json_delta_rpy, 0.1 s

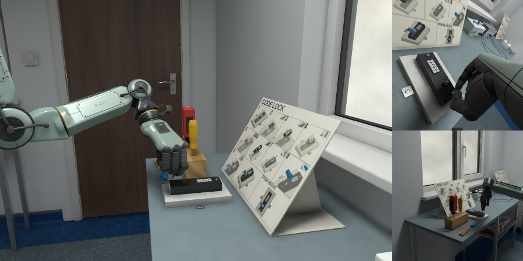R 519 -73 72, 1 -2 -100, 20 -98 2, 0, tips 22 45 129, 25 66 131, 8 52 83, -13 49 73. Base. Camera 193 -800 398, 47 85 -24, 87 -49 -1

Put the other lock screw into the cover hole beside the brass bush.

{"arm": {"position": {"x": -0.1, "y": 0.2, "z": -1.3}}}
